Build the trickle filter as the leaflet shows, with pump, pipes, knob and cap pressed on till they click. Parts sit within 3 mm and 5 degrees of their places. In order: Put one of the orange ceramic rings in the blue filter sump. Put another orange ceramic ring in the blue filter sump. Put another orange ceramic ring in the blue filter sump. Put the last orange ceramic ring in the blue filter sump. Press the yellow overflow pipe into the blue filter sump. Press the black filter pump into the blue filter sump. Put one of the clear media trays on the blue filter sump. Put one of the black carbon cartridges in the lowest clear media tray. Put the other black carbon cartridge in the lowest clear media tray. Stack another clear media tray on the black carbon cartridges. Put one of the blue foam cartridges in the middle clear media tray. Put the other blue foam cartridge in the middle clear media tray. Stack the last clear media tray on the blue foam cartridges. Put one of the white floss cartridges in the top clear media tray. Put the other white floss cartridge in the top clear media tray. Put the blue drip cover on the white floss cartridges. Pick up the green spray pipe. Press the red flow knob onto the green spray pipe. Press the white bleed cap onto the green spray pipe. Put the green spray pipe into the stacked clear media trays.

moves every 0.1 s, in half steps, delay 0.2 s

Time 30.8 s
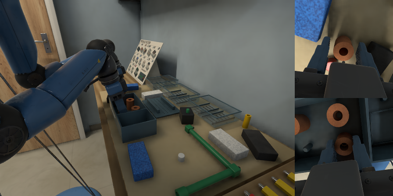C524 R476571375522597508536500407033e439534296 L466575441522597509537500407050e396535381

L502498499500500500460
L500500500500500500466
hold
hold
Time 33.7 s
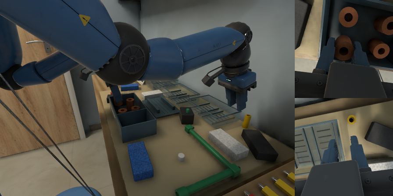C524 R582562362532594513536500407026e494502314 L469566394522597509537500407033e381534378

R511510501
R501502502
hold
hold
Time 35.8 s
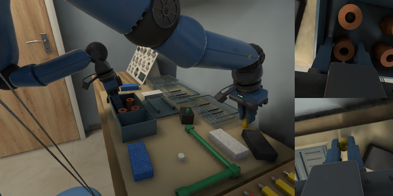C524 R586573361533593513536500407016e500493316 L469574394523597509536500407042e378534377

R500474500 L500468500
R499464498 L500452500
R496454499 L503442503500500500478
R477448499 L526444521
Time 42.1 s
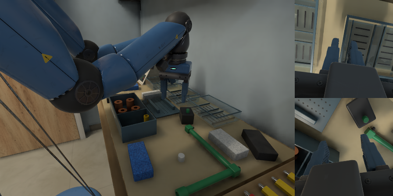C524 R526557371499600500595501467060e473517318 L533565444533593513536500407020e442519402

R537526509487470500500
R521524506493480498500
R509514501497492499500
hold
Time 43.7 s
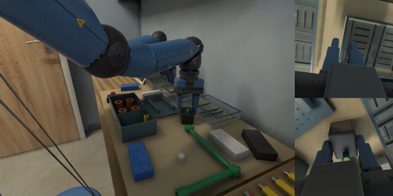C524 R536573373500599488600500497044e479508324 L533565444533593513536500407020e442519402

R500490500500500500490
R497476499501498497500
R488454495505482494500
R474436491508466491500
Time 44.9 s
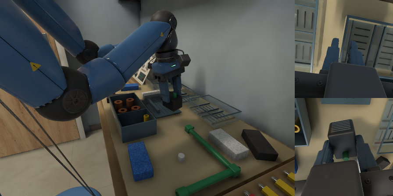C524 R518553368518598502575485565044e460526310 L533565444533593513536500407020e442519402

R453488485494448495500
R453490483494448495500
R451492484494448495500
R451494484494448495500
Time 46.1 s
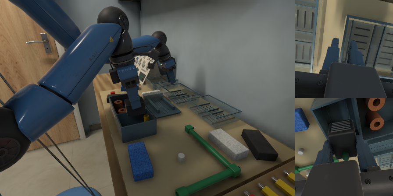C524 R487557357515599508465498594044e441534292 L533565444533593513536500407020e442519402

R497556499497500503500
R499540498495502504500
R499520498
hold
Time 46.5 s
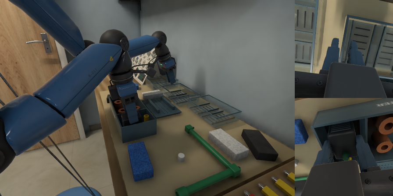C524 R486568357512599505464500593044e439535289 L533565444533593513536500407020e442519402

hold
R500498500
L500502500
R500502500 L500518500
R500506500 L500534500
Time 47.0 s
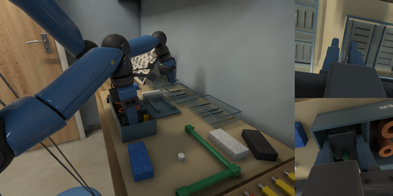C524 R486569357512599505464500593044e439535289 L533565444533593513536500407020e442519402

R500508500 L500536500
R500508500 L500526500
R499510498 L500512500
R499508498
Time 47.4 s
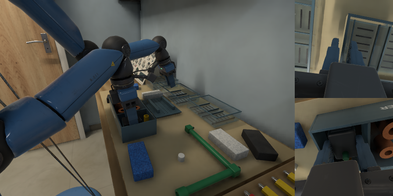C524 R486570357512599505464500593044e439535289 L533572444533594513536500407020e441519402

R499506498
hold
hold
R500498500
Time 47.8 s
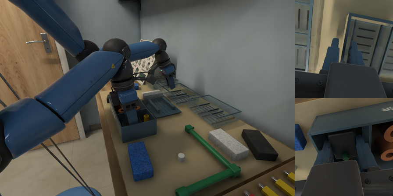C524 R486571357511599505464500593044e439535289 L533573444533593513536500407020e441519402

hold
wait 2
R500500500500500500514 L498500501499500498480
R500500500500500500508
hold
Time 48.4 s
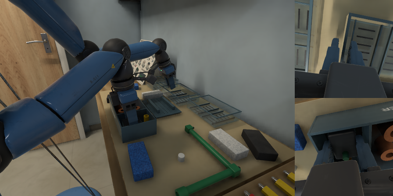C524 R486571357511599505464500593044e439535289 L533573444534593513536500407020e441520402

hold
hold
hold
R500496500 L499494498
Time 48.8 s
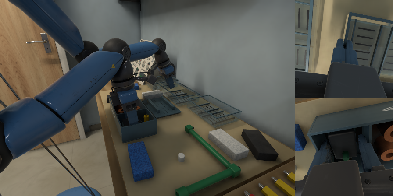C524 R486572357511599505464500593052e439535289 L533573444534593513536500407004e441520402

R499488498 L499480498
R499474498 L502464499
R500460500 L502450499
R512454498503506497512 L491440492500500500500
R538452494511522494500 L470432478
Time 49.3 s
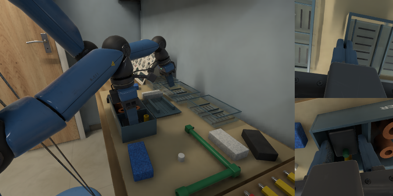C524 R486566357511599505464500593052e440535290 L533566444534593513536500407004e441519402

R560458490514538498500 L446436461
R574472487511546503500 L426450446
R579484485508550506500 L413466437
R579490485507550508500 L407478433
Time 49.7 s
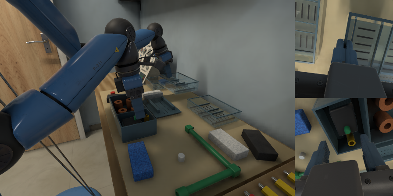C524 R498558355514598510488492599064e444534293 L522553436534593513536500407004e433525397

R577492486505550509500 L407486433
R577494486507550508500 L407490431
R579496484507550508500 L405494431
R577498484506550511500 L404500430
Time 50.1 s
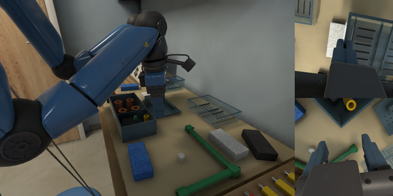C524 R514556352512599509523488597064e455531298 L504549423534593513536500407004e416532388

R577500486506550513500 L405504431
R577500486506548513500 L405508431
R577502486507548510500 L409516432
R578502488509550510500 L418528438
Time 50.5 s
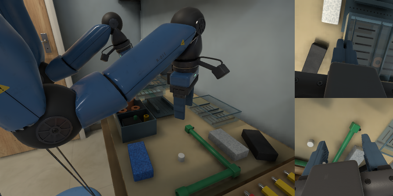C524 R531556348506599511559488580064e467526301 L483549408534593514536500407004e395535380

R578504488509550508500 L435532453
R578504488509548508500 L466520477
R580506487511548507500 L492508494
R582508487511550507500 L502504499
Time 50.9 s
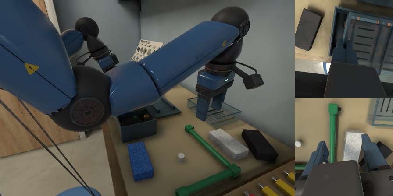C524 R549557345503599516585489551064e480519302 L467554396534593513536500407004e376533376

R580510487511550507500
R580512487508550506500
R575516487507548508500
R568524489505544509500
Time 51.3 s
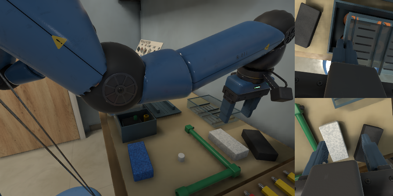C524 R567559343504597522599493514064e492510301 L467555396533593513536500407004e376533376

R556532491503536510500
R530536495502518506500
R508534498500504500500
R498526501
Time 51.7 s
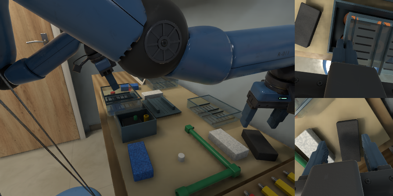C524 R581566340503597524599501483064e504498301 L467555396534593513536500407004e376533376

R497516503499500498500
R498508501
R500502500
hold
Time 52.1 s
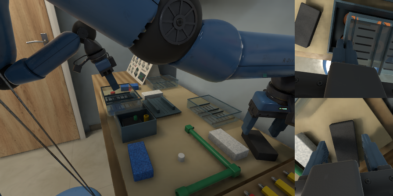C524 R581571340504597524599500483064e504497302 L467555396534593513536500407004e376533376

hold
R500512500 L507500521
R500524500 L515502541
R500524500 L518504545
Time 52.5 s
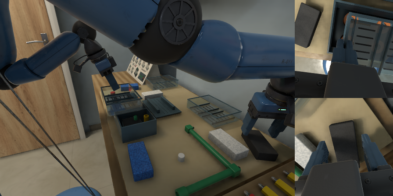C524 R581571340504597524599500483064e504496302 L467555397533593513536500407004e377534376

R500516500 L516504539
R500508500 L511508522
L502512506
L497510499499500498500
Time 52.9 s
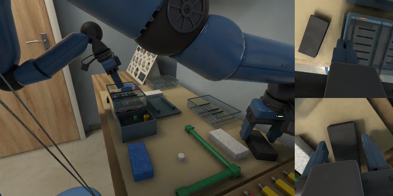C524 R581576340504597524599500483064e506494303 L471556406533593513536500407004e382535376

L499508498
R500500500 L499510498
L500508500
L500504500
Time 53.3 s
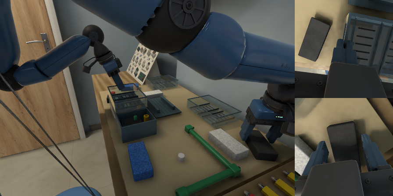C524 R581576340504597524599500483064e506494303 L471559406534593513536500407004e381534375

hold
hold
R500500500500500500460 L500502500500500500514
R500500500500500500460 L500502500500500500509
R500498500500500500460
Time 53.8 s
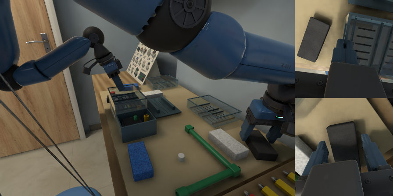C524 R581576340504597524599500483064e506493303 L471560406534593513536500407004e381534375

hold
R499500498500500500460
R499500498500500500460
R500500500500500500490
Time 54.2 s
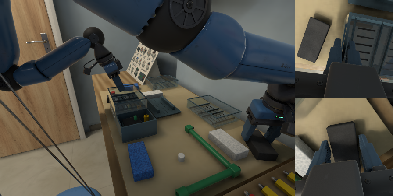C524 R581576340504597524599500483047e506494303 L471560406534593513536500407013e381534375

R500500500500500500490
R500490500500500500490 L500494500
R500474500 L500482500
R500454500 L500470500
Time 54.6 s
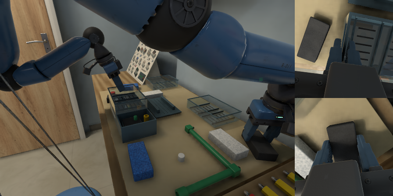C524 R581575340504597524599500483047e506494302 L471560406534593513536500407013e381534375

R498438501 L498460501
R484436503500504500500 L489460512500500500540
R461448508500512500500 L472466532500500500540
R441458512500518500500 L460474546500500500540
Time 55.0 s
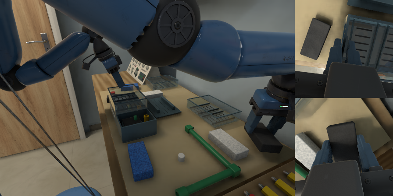C524 R580563340505597524598500481047e501501301 L470552407534593513536500407013e384535376

R421464515500526500500 L448494561500500500540
R403472518501532502500 L440518569500500500532
R393482521501536502500 L449530558
R391486520501538502500 L466532538
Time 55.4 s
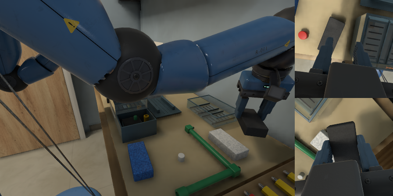C524 R563555343510597523593499463047e485516300 L459551420534593512536499407061e383534371

R389490520501538502500 L485524517
R387494521499538503500 L495510506
R387496521499538503500
R387498521501538502500
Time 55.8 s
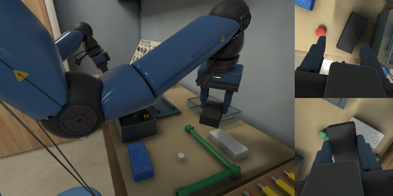C524 R542552347515597520580499441047e467527299 L455556425534593512536499407064e382534368

R387502521501538502500
R387504521501538502500
R389510520500538500500
R395516519500536500500
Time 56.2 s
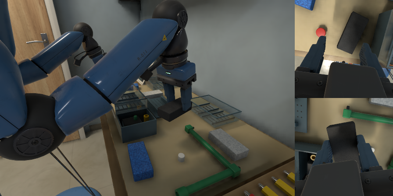C524 R517552352520597514560500420047e451532296 L455556425534593513536499407064e382534368

R416520514501528502500
R446524509501518502500
R475518506501508502500
R492508502
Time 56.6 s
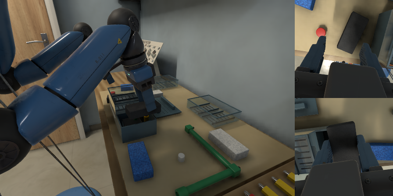C524 R496555355523597509539500408047e442534291 L455555425534593513536499407064e382534368

hold
hold
hold
R500492500e500494500 L500492500e501494502
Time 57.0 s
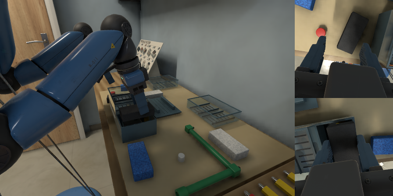C524 R495557356522597509537500407047e441534291 L455556425534593513536499407064e382534368

R500480500e500480500 L500480500e501480502
R500466500e500466500 L500466500e500466500
R500454500e501460502 L500454500e503460501
R497448499e504458505 L497448499e504460505
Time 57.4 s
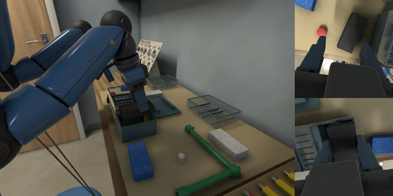C524 R495551356522597509537500407047e441530291 L455550425534593513536499407064e382530368

R497454499e501460504 L497454499e503462501
R500462500e501462502 L500462500e500462500
R500462500e501462502 L500462500e501462502
R500462500e500462500 L500462500e500462500
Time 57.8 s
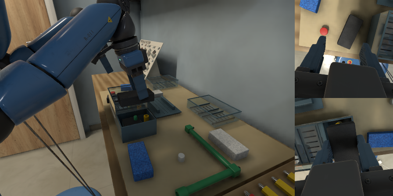C524 R494542356522597509537500407047e442521291 L455541425534593513536499407064e383521368

R500462500e500460500 L500462500e500462500
R500462500e500460500 L500462500e500460500
R500466500e499460498 L500466500e497460499
R500476500e496464495 L500478500e494462495
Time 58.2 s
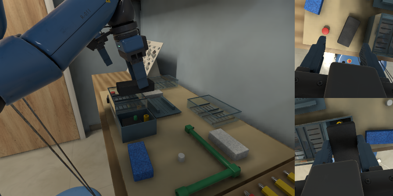C524 R494534356522597509537500407047e442513291 L455532425534593513536499407064e383512368

hold
hold
hold
hold
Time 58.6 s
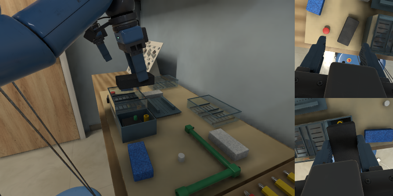C524 R494531356522597509537500407047e441508291 L455530425534593513536499407064e382508368

R500498500
hold
R499494498
R496492508
R486498534500502500500
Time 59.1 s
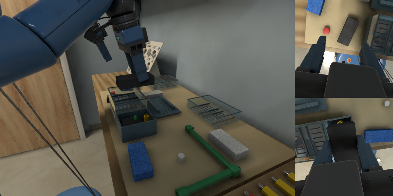C524 R494530356522597509537500407047e441508291 L455529425534593513536499407064e382508368

R476512558
R472534570
R472554570500500500500
R474564563
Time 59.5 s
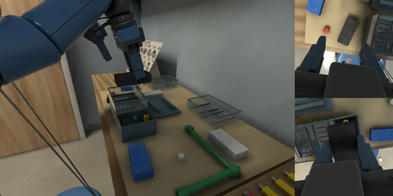C524 R490534367523597508536500407047e442507296 L455529425534593513536500407064e382508368

R478562551
R486548534
R493534517
R495516506
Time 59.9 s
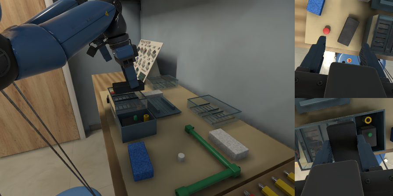C524 R486546378523597508536499407047e442506301 L455529425534593513536499407064e382508368

hold
R500498500
hold
R500504500
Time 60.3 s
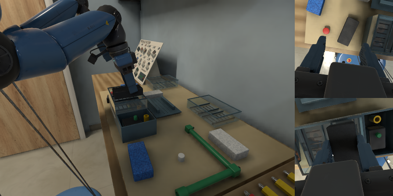C524 R485549379523597509536500407047e442506301 L455529425534593513536499407064e382508368

R500520500
R499536498
R499542498
R500538500
R500528500
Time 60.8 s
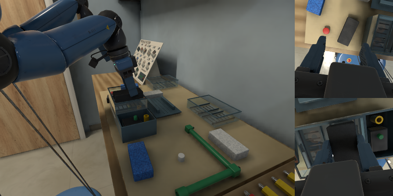C524 R485555379523597508536500407047e442506300 L455529425534593513536499407064e382508368

R500516500
R500506500
hold
hold
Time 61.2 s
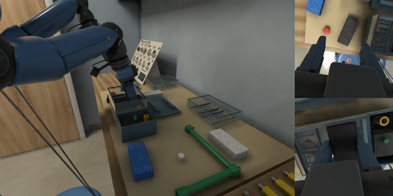C524 R485560379523597509536500407047e442506300 L455529425534593513536499407064e382508368

R499500498500500500514
R500500500500500500506
R500500500
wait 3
R500496500 L502504499499500503500
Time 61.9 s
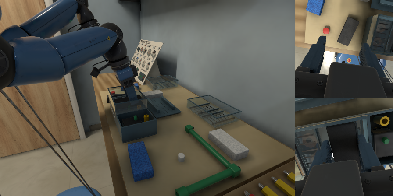C524 R485560379523597509536500407053e442507300 L455529425534593513536499407064e382508368

R500486500 L505522496497504505500
R500474500 L508546493499510509500
R500464500 L512572492498514513500
R510456499500500500467 L516588491495516516500
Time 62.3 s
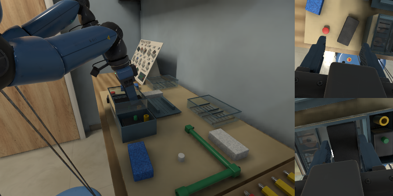C524 R485558379523597509536500407053e442506300 L456533425532594511534499406064e382508369

R542456493501500496500 L518596490495518516500
R575466487500500494500 L520596490497518516500
R597484482502500493500 L518592490497516516500
R609496480504500492500 L515582493498514513500
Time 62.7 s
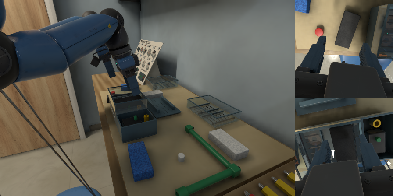C524 R494548377525596509536500407035e444506301 L460556422519598504520500402064e385509373

R610506478503500491500 L509562495499510509500
R609510478503500491500 L503538497499504504500
R609514478503500491500 L499516498
R609516480503500491500
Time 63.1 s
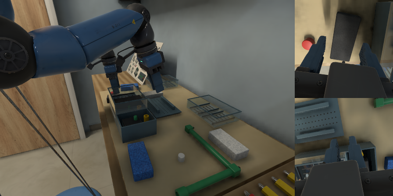C524 R515549373530595511536500407020e452504303 L462570421512599501512500401064e389509376

R607518481503500491500
R607520481503500489500
R607526479503500489500
R605528480505500490500
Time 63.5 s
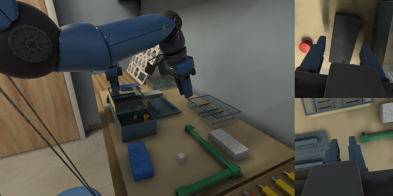C524 R540553369536592514536500407020e462500306 L462571421512599501513500401064e389509376

R601532483506502492500
R588534485504502492500
R560532490502500493500
R534526494
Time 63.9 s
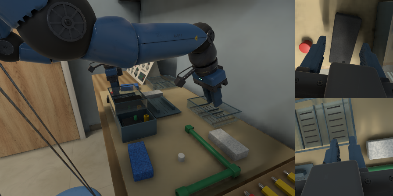C524 R563560364542589516535500406020e476493309 L462571421512599501513500401064e389509376

R514514498
hold
hold
hold
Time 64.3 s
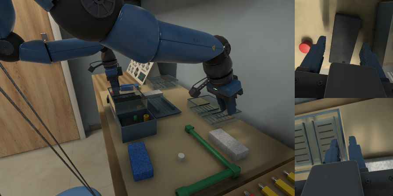C524 R569565363544588517536500407020e480490310 L462571421512599501513500401064e389509376

hold
L502514499500502500500
L502526499
L500524500
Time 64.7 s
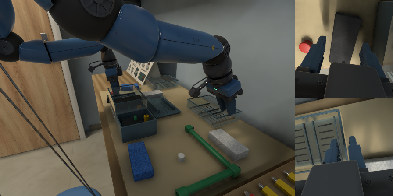C524 R569564363544588517536500407020e480490310 L462571421512599501512500401064e389509376

L500518500500500500460
L500510500500500500460
L500502500500500500460
hold
